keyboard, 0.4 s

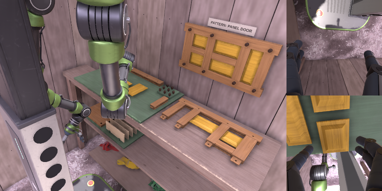R -117 643 1046, 2 100 -2, 72 -2 -69, 91, tips 0 -55 146, 12 54 146, -12 53 146. L -400 956 890, -12 98 -13, -68 -17 -72, 126, tips 0 75 145, 12 -74 147, -12 -74 147. Base. Camera 1574, 3 54 84, 100 -5 0

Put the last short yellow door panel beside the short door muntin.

R> d1 f15 s1
